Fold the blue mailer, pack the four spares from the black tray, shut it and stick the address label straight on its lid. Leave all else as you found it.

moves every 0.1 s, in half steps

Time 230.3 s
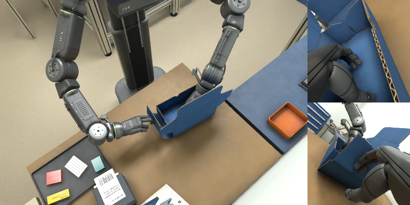C562 R473714341554582518577443527042t513512604i520567605m505566605r492533555l482533551e395675384 L522730365500600499569501572057t512499604i519428605m505430604r492466554l482467549e568660444

R514494503502496498500
R535482515504488492500
R557476524504482490500m500502500
R571476531504480490500m500501500
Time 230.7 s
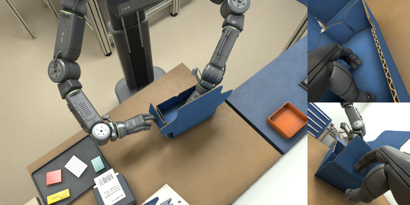C562 R477712343556580522574440529041t513512604i520565605m505567605r492533555l482533551e398676384 L522730365500600499569501572057t512499604i519428605m505430604r492466554l482467549e568660444

R573488533504482494500
R565500531502484496500m500499500e546504490
R555508528502488498500i500502500e540502492
R543510522500490500500i500503500
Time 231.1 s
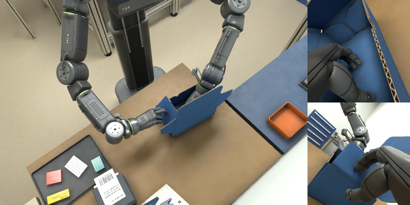C562 R488711349556578529569437536041t513512604i520565605m505567605r492533555l482533551e406676382 L522730365500600499569501572057t512499604i519428605m505430604r492466554l482467549e568660444

R533508517500494500500
Ri500501500
Ri500499500
Rm500502501
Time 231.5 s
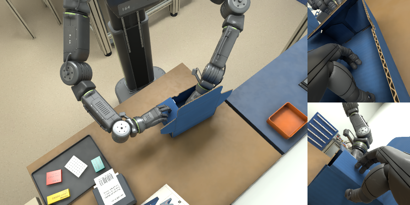C562 R492712351555578530568437537042t513512604i520568605m505565605r492533555l482533551e409677382 L522730365500600499569501572057t512499604i519428605m505430604r492466554l482467549e568660444

hold
Rm500503501
R502502500500500502500t500503500i500498500m500498500
R502506500496500508500t500508500i500492500m500492500
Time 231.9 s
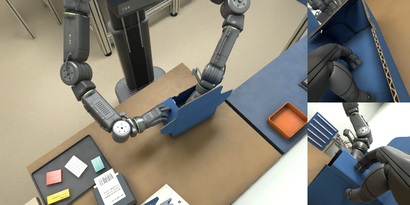C562 R492712351555578530568437537040t513513604i520566605m505566605r492533555l482533551e409677382 L522730365500600499569501572057t512499604i519428605m505430604r492466554l482467549e568660444

R504510500491500516500t500503500i500496500m500496500l500500499
R504514500487500523500t500510499i500496500m500494499
R504514502485500527500t501517496i499493498m500490497r500500498l500500498
R504516500483500529500t501515497i499493499m500491498l501500498
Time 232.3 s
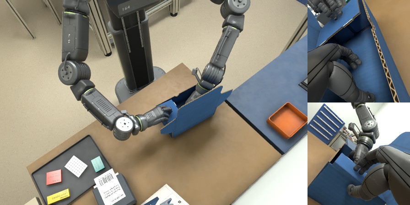C562 R492714351545586524575449541026t513522603i519559605m505561605r492533554l482533549e408675381 L522730365500600499569501572057t512499604i519428605m505430604r492466554l482467549e568660444

R502520500483500531500t500507499i500496499m500494499r500500498
R504522500483500533500t500502500i500500501m500499500r500501499l500501498
R504524500483500533500m500499500r500501499l500501499
R504524502485500531500t500501500i500498500m500498500
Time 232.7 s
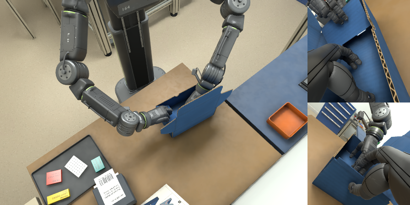C562 R492717351529594516583467545022t513524603i519559605m506559604r492534552l482534547e407672379 L522730365500600499569501572057t512499604i519428605m505430604r492466554l482467549e568660444

R504522500485500525500t500502500i500496499m500497500
R500518500489500518500
R500514498t500504500
R500510498496500506500t501505499i500497500m500498500
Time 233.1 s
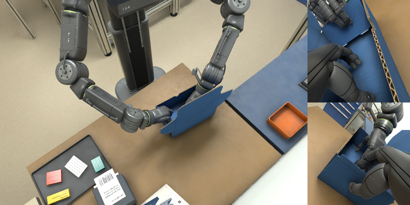C562 R492719351519598510586478547018t513525603i520556604m506557604r492534552l482534547e408670378 L522730366500600499569501572057t512498604i519428605m505430604r492466554l482467549e568660444

Rt501506499i500496500m500497500
R500508498500500502500t501507498i500495499m499496499
Rt501509498i499495499m499495499r500500499l500500499
Rt501510497i499494499
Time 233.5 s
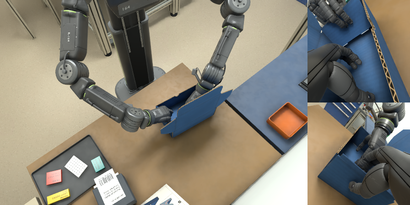C562 R492719351518598509586480547016t513527603i520555604m505555604r492535552l482534547e408670377 L522730366500600499569501572057t512498604i519428605m505430604r492466554l482467549e568660444

Rt501511497m500495499r500500499
R498504496506502492500t500505498i500497499m500498499
R496502496513506479500t500499500i500500499m500501500r500500501l500500501
R494500494519508467500i500501500
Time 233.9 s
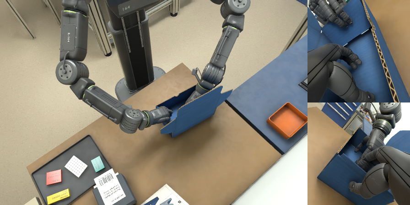C562 R492719351524596513585473545017t513526603i520556604m505556605r492535551l482534547e408671378 L522730366500600499569501572057t512498604i519428605m505430604r492466554l482467549e568660444

R492498494522506459500
R492500494522504457500i500499500
R494504494522502457500e511528520
R496510496520500459500i500497499m500497499
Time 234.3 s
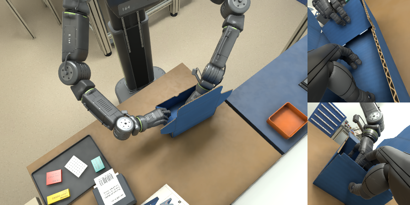C562 R491719351545586523577449539021t513524603i520558605m505558605r492535552l482534547e407676382 L522730366500600499569501572057t512498604i519428605m505430604r492466554l482467549e568660444

R496516496519500463500t501502500m500496499
R498518498515500469500i500496499
Rt501503500i500495499m500495498
hold
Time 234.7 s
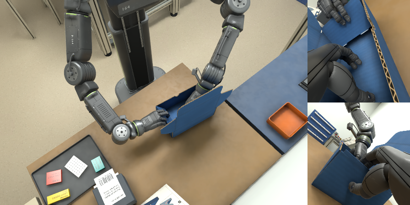C562 R491720351558576529568435535019t513526603i520557605m505558605r492535553l482534547e411679384 L522730366500600499569501572057t512498604i519428605m505430604r492466554l482467549e568660444

Ri499495499m500494498r500500499
Ri499495499m500494498
Ri499494498m500494497
Ri499496499m500495498r500498502l501499502
R502514500504500498500t501514496i499491498m500491497r500499501l501499501
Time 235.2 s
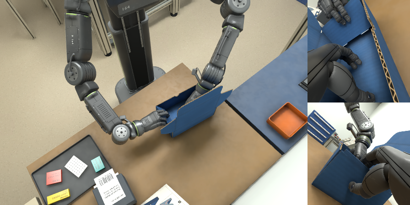C562 R491720350558576529567435535018t513526603i520557605m505557605r492534554l482533548e411679384 L522730366500600499569501572057t512498604i519428605m505430604r492466554l482467549e568660444

R502520500504500496500t503526489i498486496m499486495r500500499l500500499
R502524500t504529486i498483494m499483493l500500498
R504526500i497482494m499482492
R506524502500500506500r500500498l501501498
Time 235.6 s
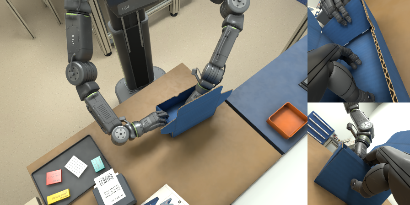C562 R490721350560575529566434534013t513532601i520558605m505558605r492535552l482533547e413680384 L522730366500600499569501572057t512498604i519428605m505430604r492466554l482467549e568660444

R508522502497500514500r500500498l501501498
R510520504491500522500m499482492r500500498
R510518504487500529500
R510518504485500531500t504522489r500500498l500500498
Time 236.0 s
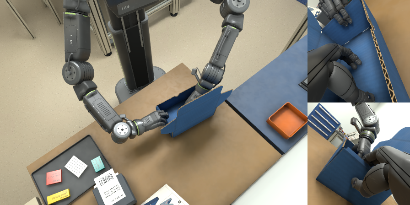C562 R490721350550583524574444538008t513534601i519555604m505555604r492535550l483534545e410678383 L522730366500600499569501572057t511498604i519428605m505430604r492466554l482467549e568660444

R512520504485500533500
R512520504487498533500r499500498
R512522506489498532500i499486495r499501498l500501499
R512522506489498530500t503523488i499485495m500485494e501480484
